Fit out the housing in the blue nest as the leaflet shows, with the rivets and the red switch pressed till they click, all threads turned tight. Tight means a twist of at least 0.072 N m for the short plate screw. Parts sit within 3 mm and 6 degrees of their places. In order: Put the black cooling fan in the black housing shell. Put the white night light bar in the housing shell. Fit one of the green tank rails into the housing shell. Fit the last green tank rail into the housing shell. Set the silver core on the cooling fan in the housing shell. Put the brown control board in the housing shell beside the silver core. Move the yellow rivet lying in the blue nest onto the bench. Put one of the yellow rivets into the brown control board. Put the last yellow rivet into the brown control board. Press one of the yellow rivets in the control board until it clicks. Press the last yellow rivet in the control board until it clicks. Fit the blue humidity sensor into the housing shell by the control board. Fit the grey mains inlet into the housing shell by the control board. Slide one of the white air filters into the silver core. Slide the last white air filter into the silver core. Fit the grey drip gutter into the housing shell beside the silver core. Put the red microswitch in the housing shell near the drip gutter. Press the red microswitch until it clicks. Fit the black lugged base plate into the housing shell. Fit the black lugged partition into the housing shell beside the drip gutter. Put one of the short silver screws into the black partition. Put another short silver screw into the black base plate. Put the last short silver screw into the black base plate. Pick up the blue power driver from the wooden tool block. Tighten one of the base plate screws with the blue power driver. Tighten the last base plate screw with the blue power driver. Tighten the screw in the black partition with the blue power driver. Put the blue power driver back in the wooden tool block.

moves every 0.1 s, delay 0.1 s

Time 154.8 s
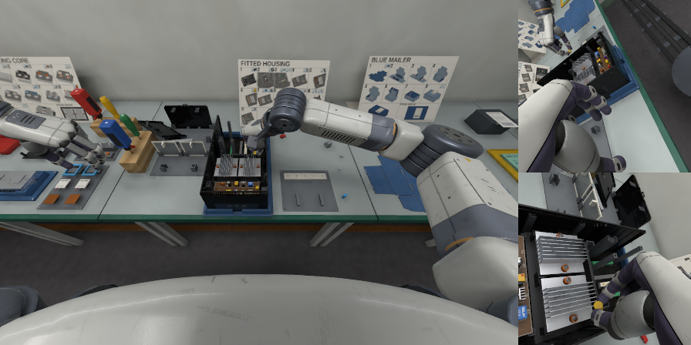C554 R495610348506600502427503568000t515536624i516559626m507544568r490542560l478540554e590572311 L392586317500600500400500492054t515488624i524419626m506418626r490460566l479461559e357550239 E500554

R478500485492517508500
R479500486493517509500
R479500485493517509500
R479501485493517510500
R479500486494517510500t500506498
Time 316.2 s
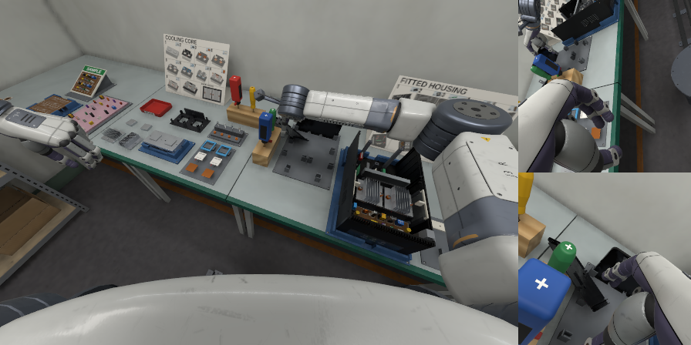C554 R526611384497599516539486591090t515493625i522599626m506596626r490540566l478539560e591558313 L392586317500600500400500492030t515476624i523431625m507431625r490460566l478461560e357552240 E500554

hold
hold
hold
R510500508499500500500t500504501i500498501m500497500
R521500518498500500500t500517501i500488501m500487500
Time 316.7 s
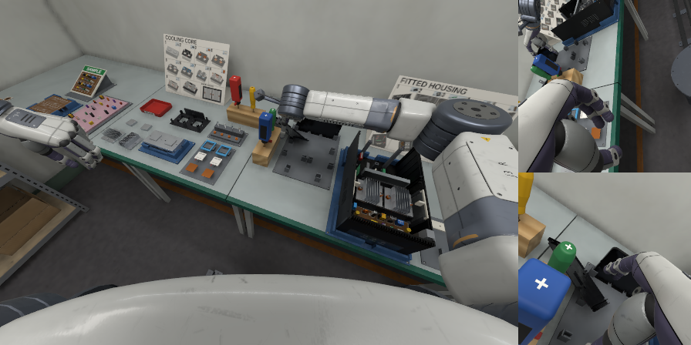C554 R526611384497599516539486591096t515488623i523606624m506606625r490540566l478539560e591558313 L392586317500600500400500492030t515476624i523431625m507431625r490460566l478461560e357552240 E500554

R533501529497500499500m500487500
R540501534496500499500t499513500i500489500m500487500
R545501538495500499500t499513500i500489500m500487501e503496499
R547500539495500499500t500515500i500488500m500488500e500496500
R545500539496499499500t500514500i500489500m500488500e495497503
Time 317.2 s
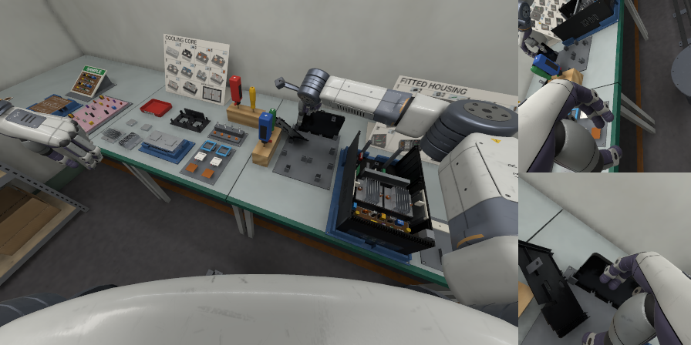C554 R544612399498600509539492592061t515511624i523587626m506586625r490540566l478539560e594558311 L392586317500600500400500492030t515476624i523431625m507431625r490460566l478461560e357552240 E500554

R546501539496499499500t500504500i500489500m500488500
R545501539496500499500t500502500i500490500m500495500
R542500537496500499500t500502500i500495500m500495500
R532501529497500499500i500497500
R524500522498500499500t500501500i500498500m500498500
